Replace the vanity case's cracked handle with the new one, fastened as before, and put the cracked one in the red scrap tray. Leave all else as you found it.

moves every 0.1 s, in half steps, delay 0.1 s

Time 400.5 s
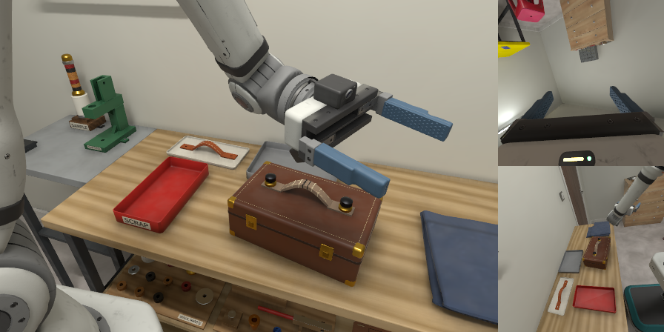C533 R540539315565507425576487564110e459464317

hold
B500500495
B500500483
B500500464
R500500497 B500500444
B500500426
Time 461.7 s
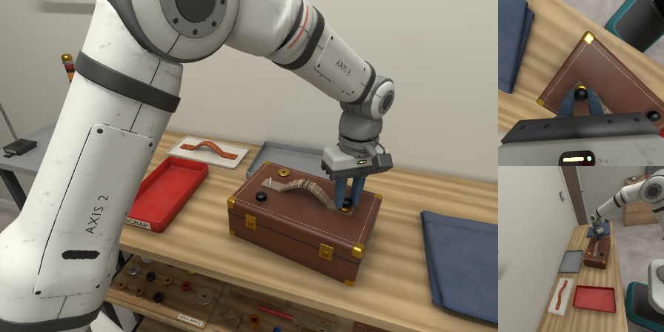C533 R548605375501600499406501466023e482504324

R500500500499382502500
R500500500499382502500
R500500500499384502500
R500500500499384502500
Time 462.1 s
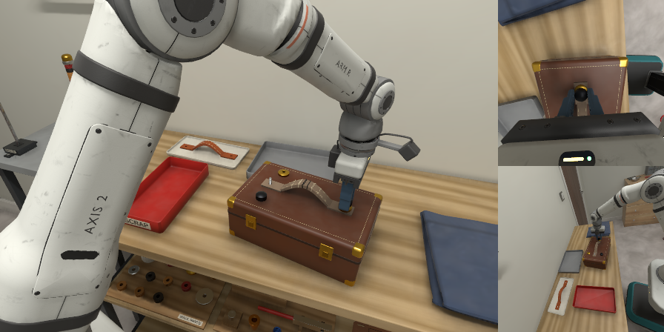C533 R548605376501600501463501407023e482504324

R500500500499382502500
R500500500499382502500
R500500500499382502500
R500500500499382502500
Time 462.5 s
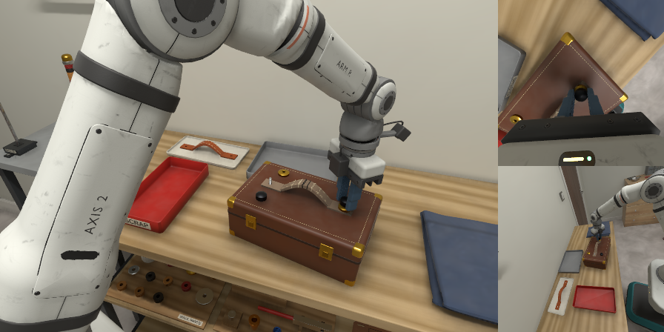C533 R548605376501600501543501410023e482504324

R500500500499382502500
R500500500499382502500
R500500500499382502500
R500500500500384500500
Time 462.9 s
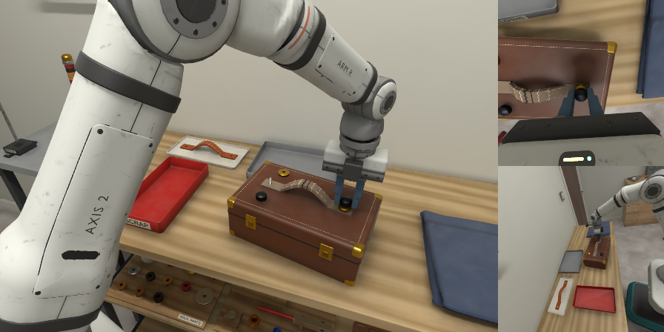C533 R547605376500600500596500472023e483504324

R500500500501384503500
R500500500501382503500
R500500500499382502500
R500500500499382502500
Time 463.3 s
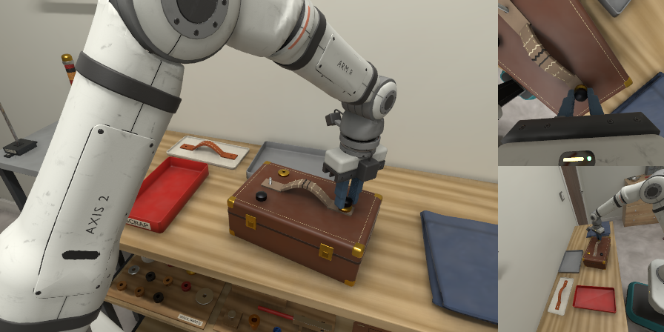C533 R547605376500600500585500552023e483504324

R500500500499382502500
R500500500499382502500
R500500500499382502500
R500500500499382502500
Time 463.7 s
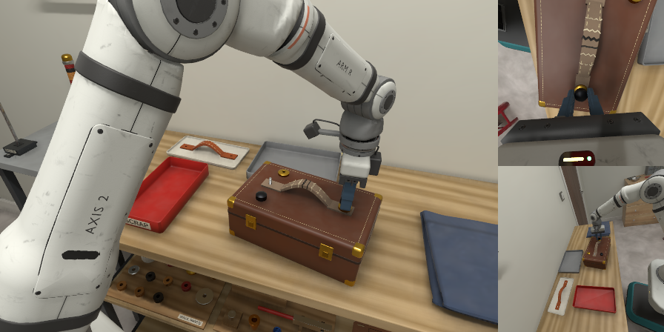C533 R547605376500600500518500598023e482504324

R500500500499408502500
R500500500499452502500
hold
hold
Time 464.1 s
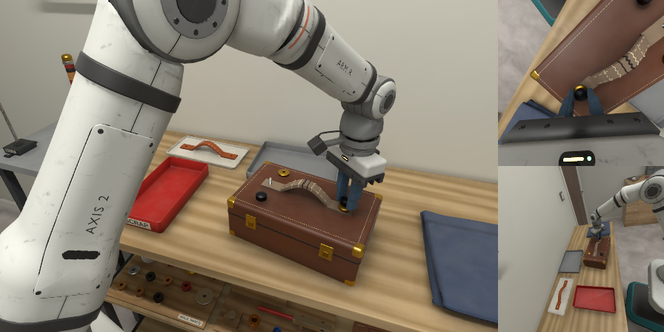C533 R547605375500600500458500591023e483504324

hold
R500500500500500500510
R500500500500500500508
hold
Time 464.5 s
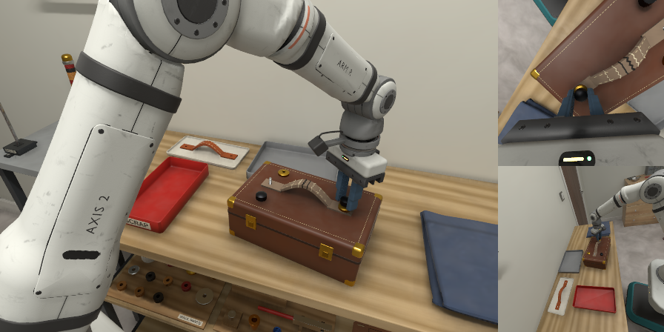C533 R547605376500600500457500590029e483504324

hold
R500500500500526500500
R500500500500570500500
R500500500500602500500
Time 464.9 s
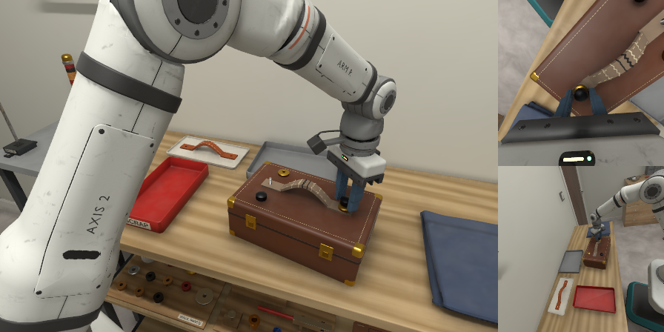C533 R547605376500600500468500595031e483504324

R500500500499616497500
R500500500499618497500
R498498499500618500500
R498498499500616500500
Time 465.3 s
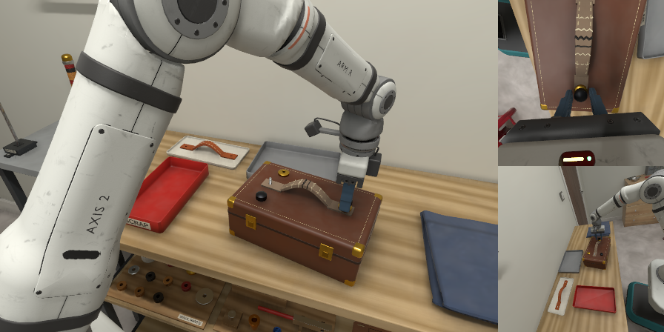C533 R547605376500600500547500588031e483504324

R500500500498616499500
R500500500499618497500
R500500500501618498500
R500498500501618498500
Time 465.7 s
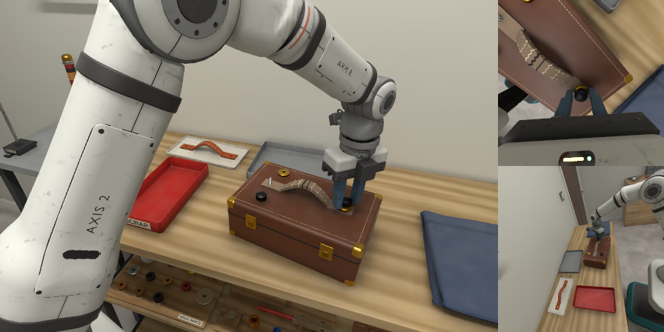C533 R547605376500600500597500524031e483504324

R500500500500618500500
R500500500500616500500
R500500500500616500500
R500498500500618500500
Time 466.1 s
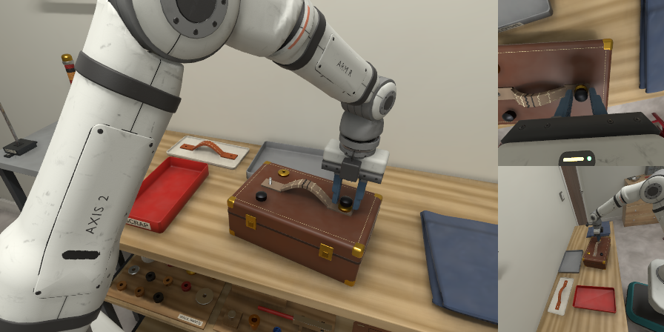C533 R547605376500600501583500445031e482504324

R500500500498618499500
R500500500498618499500
R500500500499618497500
R500500500501616498500
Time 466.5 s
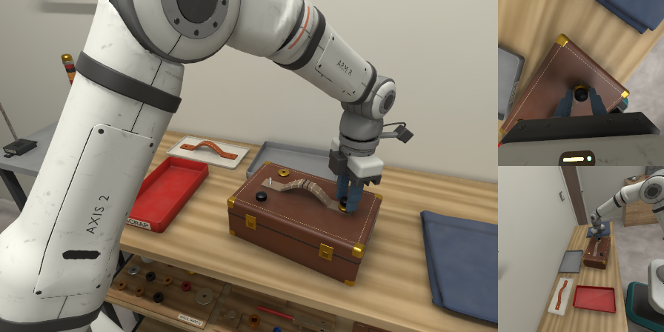C533 R547605376500600500514500401031e483504324

R498498499501616498500
R501498498500618500500
R500500500500618500500
R500500500499618497500
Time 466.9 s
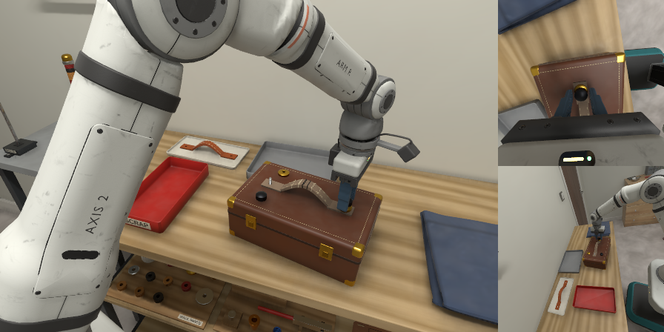C533 R548604376500600500436500423031e482504324

R500500500499616497500
R500498500501616498500
R500500500500618500500
R498500499500618500500
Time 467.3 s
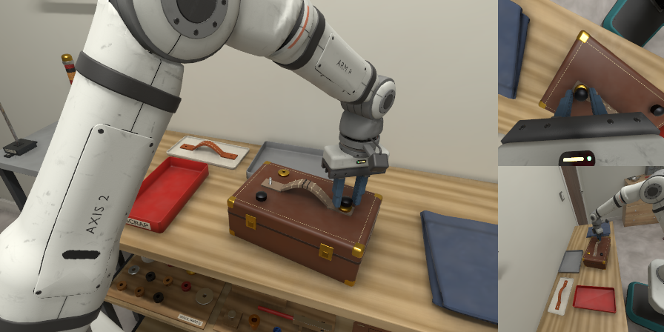C533 R548605376500600500400500495031e482504324

R498500499499618497500
R500500500499592497500
R500500500500548500500
hold
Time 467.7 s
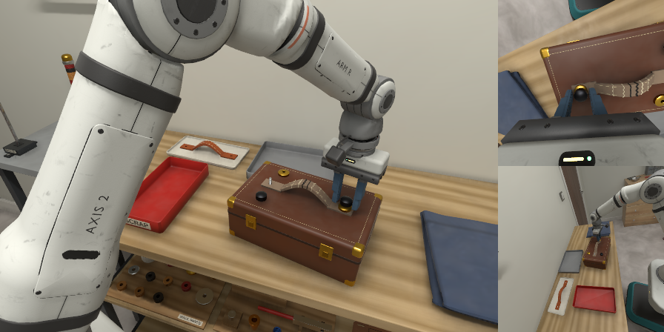C533 R547605376500600499421500562031e482504324

hold
hold
R500498500500500500468
hold
hold
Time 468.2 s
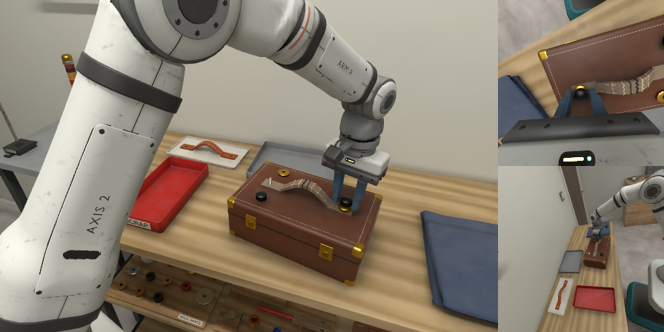C533 R547605376499600500423500563031e483504324

R500500500
hold
hold
R500500500500474500500
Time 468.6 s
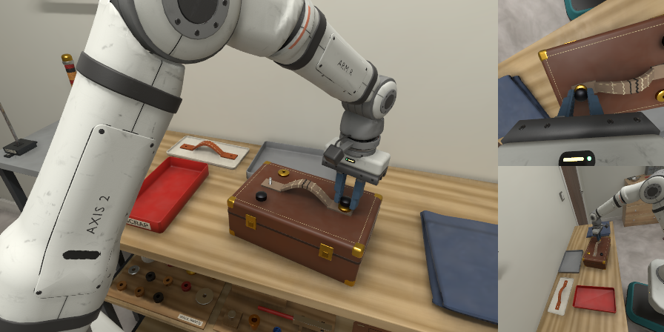C533 R547605375500600500423500564023e483504324

R500500500500430500500
R500500500500396500500
R500500500500384500500
R500500500501384503500
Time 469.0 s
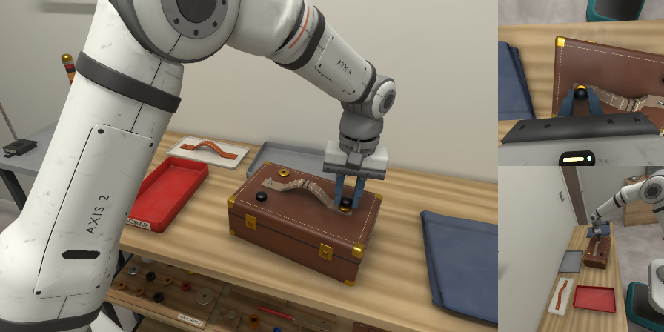C533 R547605375500600499401500517023e482504324

R500500500501384503500
R500500500501382503500
R500500500499382502500
R500500500499382502500
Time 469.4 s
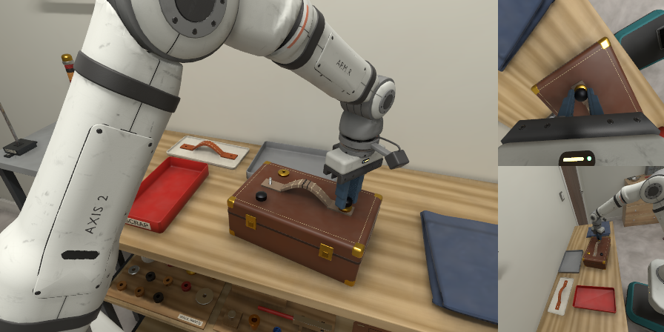C533 R548604375501600500421501438023e482504324

R500500500499382502500
R500500500499382502500
R500500500499384502500
R500500500499384502500
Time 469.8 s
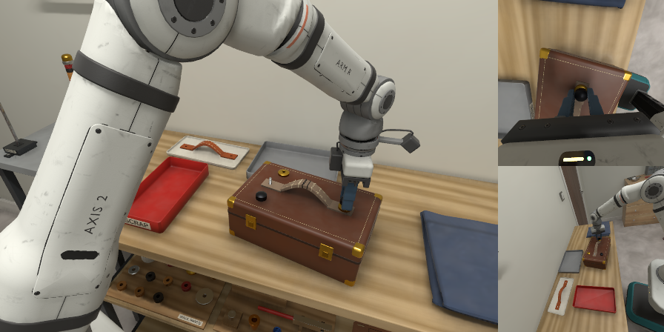C533 R548604376501600501493501400023e482504324

R500500500499382502500
R500500500499382502500
R500500500499382502500
R500500500499382502500
